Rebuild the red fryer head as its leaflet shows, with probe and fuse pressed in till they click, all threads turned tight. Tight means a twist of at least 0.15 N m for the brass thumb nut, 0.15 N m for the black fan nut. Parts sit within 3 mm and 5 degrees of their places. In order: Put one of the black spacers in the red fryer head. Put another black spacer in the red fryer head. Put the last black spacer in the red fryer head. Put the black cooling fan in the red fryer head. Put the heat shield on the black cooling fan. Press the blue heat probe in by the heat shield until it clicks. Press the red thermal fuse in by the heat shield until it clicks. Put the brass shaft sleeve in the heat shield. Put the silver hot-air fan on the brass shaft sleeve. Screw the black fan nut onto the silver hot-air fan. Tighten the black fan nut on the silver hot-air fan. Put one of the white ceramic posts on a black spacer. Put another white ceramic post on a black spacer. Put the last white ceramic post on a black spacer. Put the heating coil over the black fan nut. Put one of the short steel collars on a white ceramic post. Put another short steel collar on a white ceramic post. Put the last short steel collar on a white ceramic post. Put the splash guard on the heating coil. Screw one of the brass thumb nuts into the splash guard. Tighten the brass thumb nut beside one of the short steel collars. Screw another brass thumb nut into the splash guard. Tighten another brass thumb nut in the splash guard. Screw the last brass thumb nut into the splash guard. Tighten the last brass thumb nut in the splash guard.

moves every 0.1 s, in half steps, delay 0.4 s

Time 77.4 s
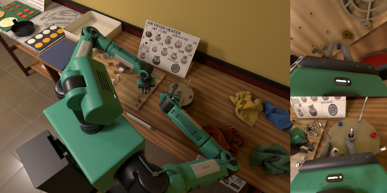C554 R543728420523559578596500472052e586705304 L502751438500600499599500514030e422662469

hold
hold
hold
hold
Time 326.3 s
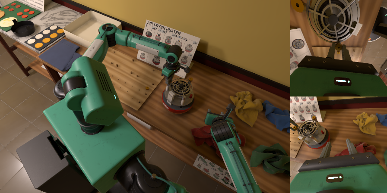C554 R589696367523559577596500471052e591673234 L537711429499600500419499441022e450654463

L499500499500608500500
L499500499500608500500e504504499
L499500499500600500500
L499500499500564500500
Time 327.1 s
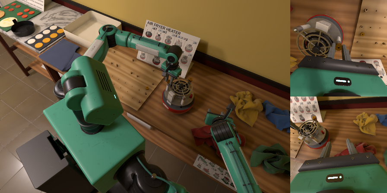C554 R589696367523559577596500471052e591673234 L537711429500600500430500571022e450655463

hold
hold
hold
hold
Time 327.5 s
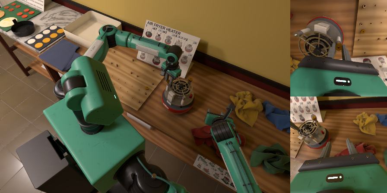C554 R589696367523559577596500471052e591673234 L537711429500600500432500573035e450655463

hold
L494470502500494500500
L487446506500488500500e494472500
L468452518500478500500e471474507
L446480529500470500500e448490514
L434508540500466500500e431506519
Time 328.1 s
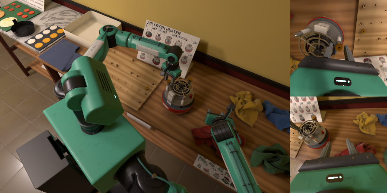C554 R589696367523559577596500471052e591673234 L537711428499600500432499573037e450655463

L431528543500464500500e431514516
L434542540500462500500
L438550536500462500504
L443558532499462501500
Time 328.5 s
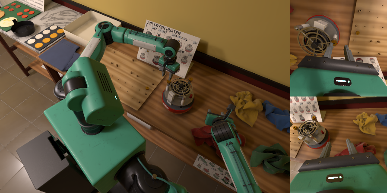C554 R589696367523559577596500471052e591673234 L529703433499600500420499560037e440651466

L447564531500462500500
L453570528500460500500
L459574523500462500500
L468578518500462500500e473526500
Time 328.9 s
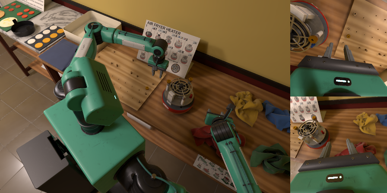C554 R589696367523559577596500471052e591674234 L516713441500600500407500536041e426657468

L475580514500462500500
L484576509500468500500
L490568504500476500500
L497538500501486499500
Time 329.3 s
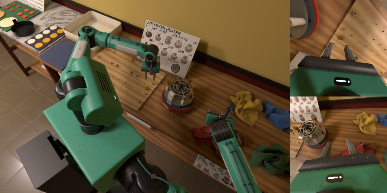C554 R589696367523559577596500471052e591674234 L507728447499600499400499509041e417663469

L499512499
hold
hold
hold
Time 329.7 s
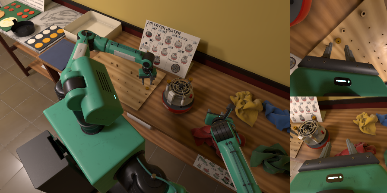C554 R589696367523559577596500471052e591673234 L504744449499600499401499487041e416669468

L499498499
L500498497
hold
hold
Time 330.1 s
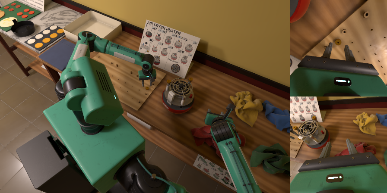C554 R589696367523559577596500471052e591673234 L504744449500600499401500486041e415669468

L499498499
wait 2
L499520499500492500500
L499540499500486500500
L497544500500490500500
L499534501
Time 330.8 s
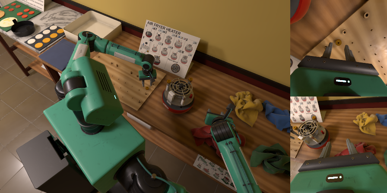C554 R589696367523559577596500471052e591673234 L505744449500600499401500486041e416669468

L499518499
hold
hold
L497498500500500500460
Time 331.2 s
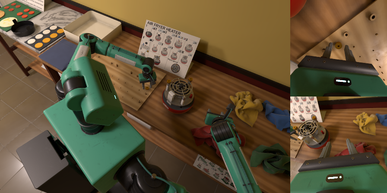C554 R589696367523559577596500471052e591673234 L505752449500600499402499480041e417673468

hold
hold
hold
hold
hold
